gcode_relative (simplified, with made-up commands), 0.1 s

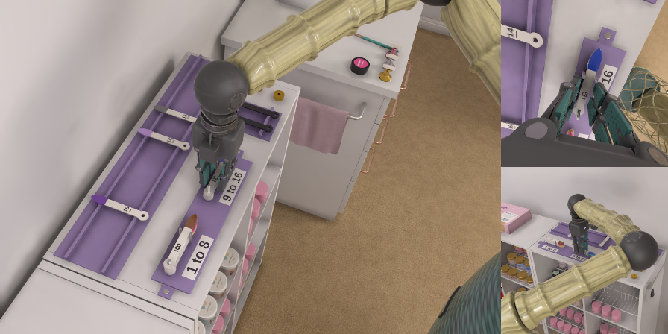R 670 45 39, -1 0 -100, -95 -32 0, 24. Camera 289 515 862, 33 -51 -79, -77 -63 9

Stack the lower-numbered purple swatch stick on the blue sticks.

G91 G1 X0.6 Y-0.6 Z4.2
